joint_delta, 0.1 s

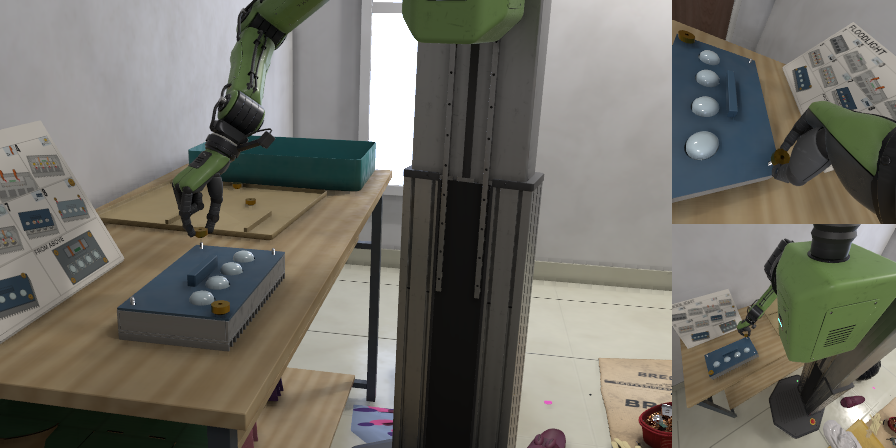R joints -47 57 118 -44 74, 281 -389 89, 0 0 -100, 93 -37 0, 11, tips 14 30 125, 15 66 126, 7 45 62, -10 43 56. Torso joints 843. Base. Camera 1269 363 461, -86 -42 -28, -44 90 2

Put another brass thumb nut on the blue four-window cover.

R516470486505466489t502509498i501491498m500500500r500500500 B500500500
